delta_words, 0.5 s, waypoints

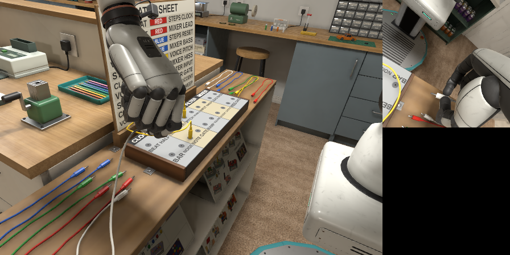R -74 272 425, -20 98 -4, 80 14 -59, 0, tips 25 52 155, 26 77 158, 9 64 90, -15 61 80, -31 59 72. Base. Camera 421, 3 51 86, 100 -6 0

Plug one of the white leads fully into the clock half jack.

R right 3 up 10 away 50 tipnear 13 cw 13 tipleft 10 open 1t502509495i501492495m500500499r500500499l501500501 B500500500
